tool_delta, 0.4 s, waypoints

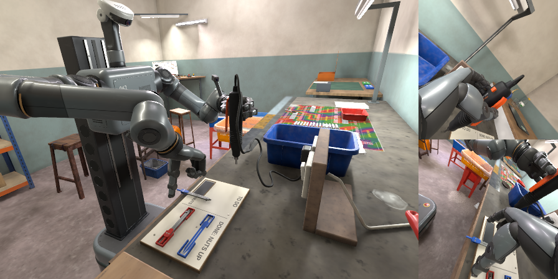R -72 322 500, 0 100 -3, 65 2 76, 70, tips 17 -13 122, 29 105 124, 6 43 74, -13 40 67. L 67 149 595, -31 2 -95, -95 1 31, 40, tips 16 -18 124, 26 -75 124, 6 -75 125, -13 -39 59. Base. Camera 370, -2 37 93, 100 5 0

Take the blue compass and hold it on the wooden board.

R500500500t500500500i500500500m500500500r500500500 L501477503500500500485t503481497i499510498m500508498r500499500 B476500500
